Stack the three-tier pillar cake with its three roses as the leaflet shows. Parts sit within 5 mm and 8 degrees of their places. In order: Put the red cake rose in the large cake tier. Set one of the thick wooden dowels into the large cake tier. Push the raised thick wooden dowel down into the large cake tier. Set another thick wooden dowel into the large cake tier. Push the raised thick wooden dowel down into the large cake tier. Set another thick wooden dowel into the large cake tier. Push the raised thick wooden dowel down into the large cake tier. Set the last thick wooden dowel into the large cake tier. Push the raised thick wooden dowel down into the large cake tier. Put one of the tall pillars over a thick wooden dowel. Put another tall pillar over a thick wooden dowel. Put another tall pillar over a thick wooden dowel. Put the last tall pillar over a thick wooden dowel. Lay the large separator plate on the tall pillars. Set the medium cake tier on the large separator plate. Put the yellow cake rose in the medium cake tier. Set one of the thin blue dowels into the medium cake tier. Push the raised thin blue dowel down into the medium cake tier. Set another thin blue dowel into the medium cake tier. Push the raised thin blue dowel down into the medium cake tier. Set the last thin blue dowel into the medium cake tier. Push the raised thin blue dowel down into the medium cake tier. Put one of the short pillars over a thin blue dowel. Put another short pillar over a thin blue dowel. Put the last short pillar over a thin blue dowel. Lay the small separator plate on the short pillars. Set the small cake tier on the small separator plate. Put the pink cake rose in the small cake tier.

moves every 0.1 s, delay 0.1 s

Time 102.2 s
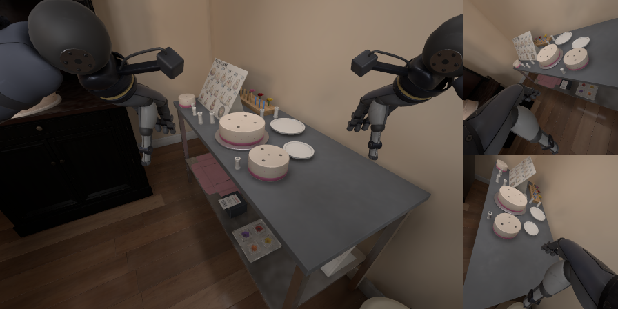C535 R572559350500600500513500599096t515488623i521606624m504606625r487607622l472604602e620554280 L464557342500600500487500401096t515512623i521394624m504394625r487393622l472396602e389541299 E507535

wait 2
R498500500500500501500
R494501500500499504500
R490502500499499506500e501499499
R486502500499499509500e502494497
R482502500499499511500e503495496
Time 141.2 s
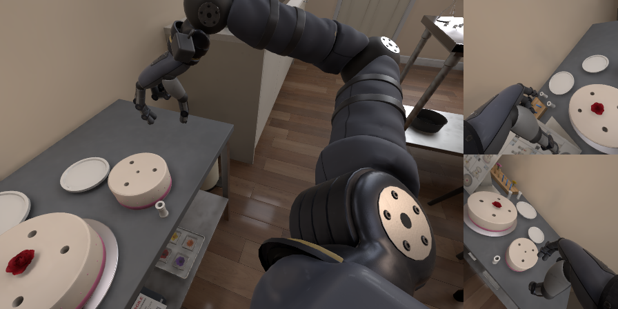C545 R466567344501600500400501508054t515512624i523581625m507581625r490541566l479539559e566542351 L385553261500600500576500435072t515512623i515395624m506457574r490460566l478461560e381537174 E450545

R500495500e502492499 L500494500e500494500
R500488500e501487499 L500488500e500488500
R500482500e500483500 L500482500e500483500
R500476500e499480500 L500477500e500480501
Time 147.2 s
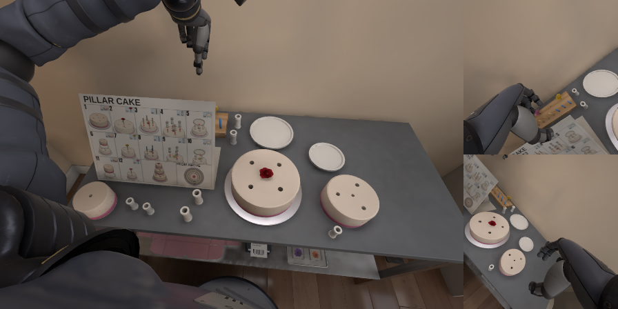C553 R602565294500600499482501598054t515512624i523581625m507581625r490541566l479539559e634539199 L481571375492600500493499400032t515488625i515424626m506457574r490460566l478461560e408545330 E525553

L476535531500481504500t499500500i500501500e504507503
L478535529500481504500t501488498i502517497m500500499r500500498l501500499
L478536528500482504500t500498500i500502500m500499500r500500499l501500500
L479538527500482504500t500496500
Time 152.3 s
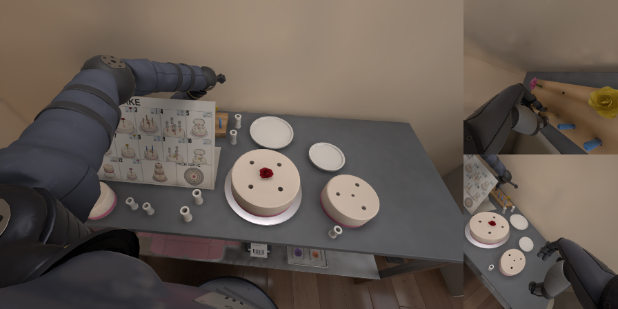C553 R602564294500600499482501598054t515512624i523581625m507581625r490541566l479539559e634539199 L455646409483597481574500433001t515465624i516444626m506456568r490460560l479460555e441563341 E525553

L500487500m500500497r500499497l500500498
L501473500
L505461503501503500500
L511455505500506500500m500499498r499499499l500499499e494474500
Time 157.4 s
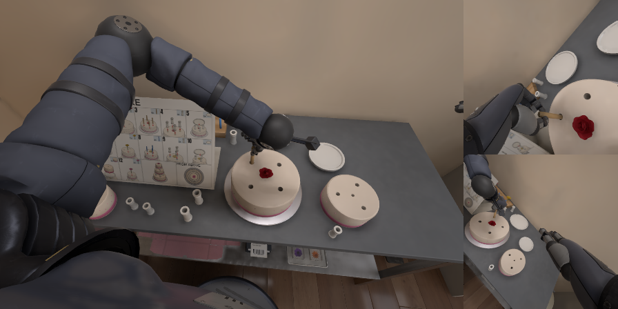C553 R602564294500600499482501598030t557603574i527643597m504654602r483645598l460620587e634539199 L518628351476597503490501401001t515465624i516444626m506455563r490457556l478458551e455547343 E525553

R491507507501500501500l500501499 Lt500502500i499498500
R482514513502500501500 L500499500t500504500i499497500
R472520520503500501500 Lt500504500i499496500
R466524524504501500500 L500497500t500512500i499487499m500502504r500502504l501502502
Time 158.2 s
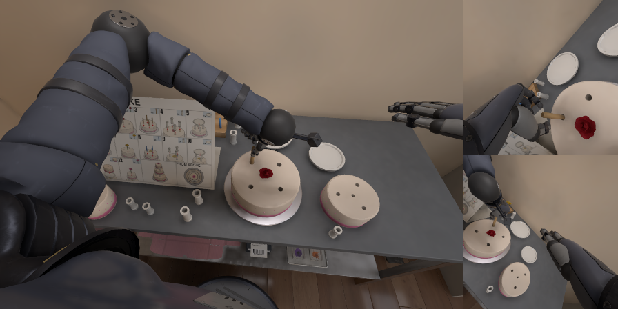C553 R583578308499600507483493598030t556604574i527643597m504654602r482645598l460623585e635537214 L518624351476597503490501401020t515478624i515429625m506456567r490459560l478460554e455544342 E525553

R465528525506500501500 L496468528500492500500m500501505r500500502l500501503
R464528526506501501500 L486472537500490500500r500500502
R464528526507501501500 L476481541500489500500m500500502
R464528525507500501500 L470489541500488501500r500500502e481494498
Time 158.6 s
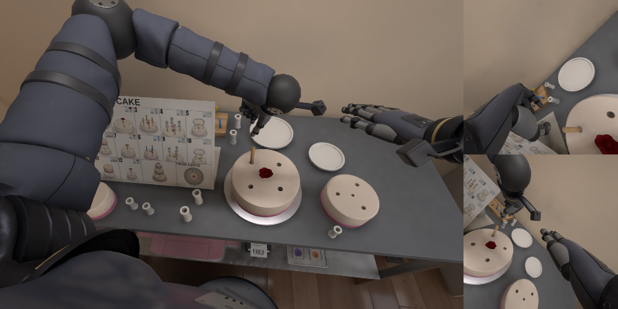C553 R568590319497599515483485597030t556604574i527643597m504654602r482645598l460623585e632539232 L516611362476597501500501400021t515478624i516428626m506457573r490459565l478461558e450537341 E525553

R464527525507500501500 L466496540500487501500
R465528525507500501500e482526542 L464500538500486500500
R465528525507500501500e480528539 L462505536500486500500e489504500
R465528525507501501500e477531536 L461507535500486501500e485508499
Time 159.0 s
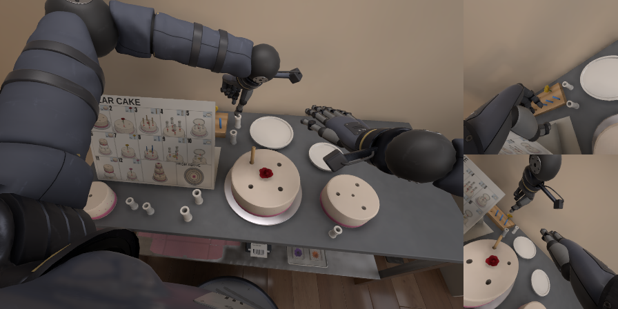C553 R553602330496597525484475595030t556604574i527643597m504654602r482645598l460623585e626549251 L502608379476597495520500402021t515478624i516428626m506456574r490459566l478461559e442537341 E525553

R465529525507501501500e475533533 L460509533500486500500e485510499
R465529525507500501500e473534530 L459512532500486500500e488511500
R465529524506500501500e471534526 L459514530501486501500e491510499
R466529524506500501500e469534523 L459516528501486501500e493511500
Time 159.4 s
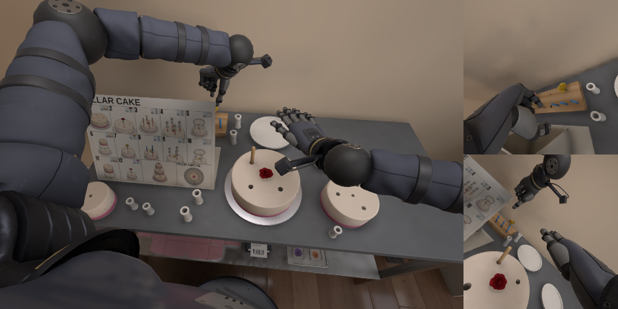C553 R538615341494594534485466593030t556604574i527643597m504654602r482645598l460623585e615562266 L485612393477597490540500408021t515478624i516428626m506456574r490459566l478461559e436541340 E525553

R466530524506500501500e467533520 L459518527500486500500e494512499
R466531524506500501500e465532518 L458519525500487500500e495514501
R467532524505500501500e464531515 L457522522500488501500e496515500
R469532522505501501500e463529512 L457524519500488501500e497516500
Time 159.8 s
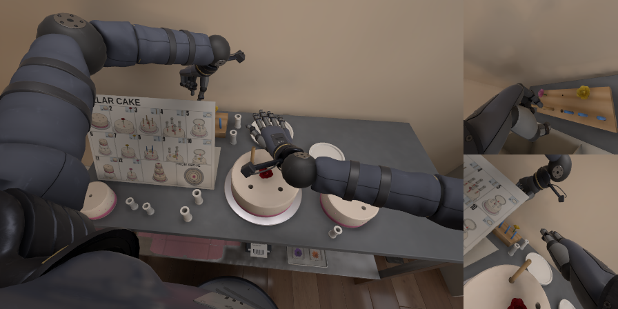C553 R523627352493591541485458590030t556604574i527643597m504654602r482645598l460623585e601576275 L467620405479597485558500418021t515478624i516428626m506456574r490459566l478461559e434546341 E525553

R476529517504501501500 L458526514500488500500e496517500
R483524512503500500500 L461528508501490500500e494518498
R492514506 L469526500501492500500e493513498
L479521494500494500500e492510497
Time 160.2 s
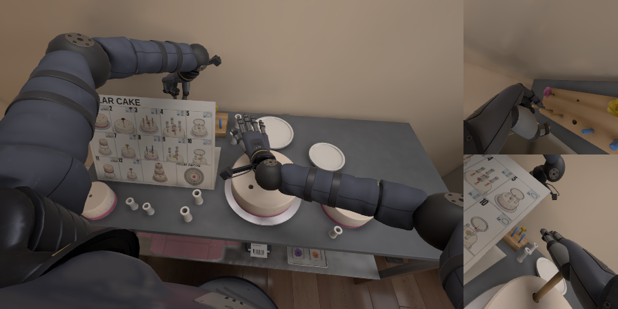C553 R512640360492589546487454588030t556604574i527643597m504654602r482645598l460623585e588586279 L449631411482597482571500429021t515478624i516428626m506456574r490459566l478461559e432553340 E525553

L489512494e495506499
hold
hold
hold
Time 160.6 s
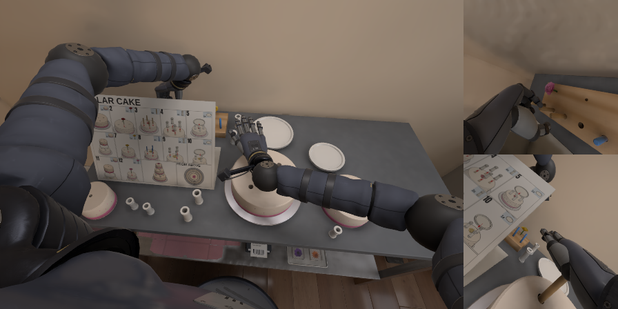C553 R511641361493588546486453587030t556604574i527643597m504654602r482645598l460623585e586587279 L443637409483597481574500433021t515478624i516428626m506456574r490459566l478461559e430556340 E525553

hold
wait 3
R501505500
R501510500
R500515500
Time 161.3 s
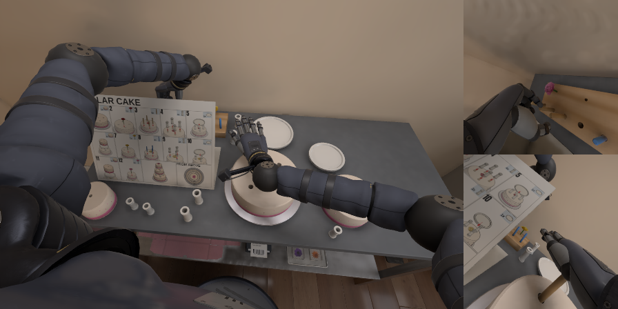C553 R511642361493588546486453587030t556604574i527643597m504654602r482645598l460623585e586588279 L444637409483597481574500433021t515478624i516428626m506456574r490459566l478461559e430556340 E525553

R500517500
R500518500
R501524499
R501529500500500501500
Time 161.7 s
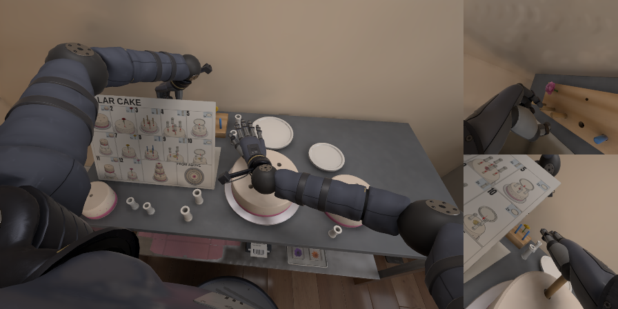C553 R511646362493588546486453587030t556604574i527643597m504654602r482645598l460623585e585591279 L444637410483597481574500433021t515478624i516428626m506456574r490459566l478461559e431556341 E525553

R502530500
R504530500e495516493
R504527500
R503523500
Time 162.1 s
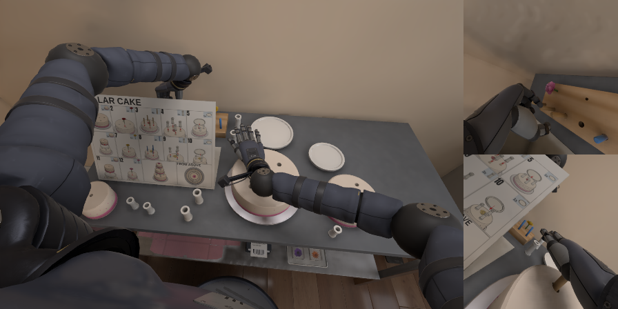C553 R511651362494589545485455588030t556604574i527643597m504654602r482645598l460623585e583593279 L444637410483597481574500433021t515478624i516428626m506456574r490459566l478461559e430556341 E525553

R502519500
hold
R502516500
R502517500
R502521500
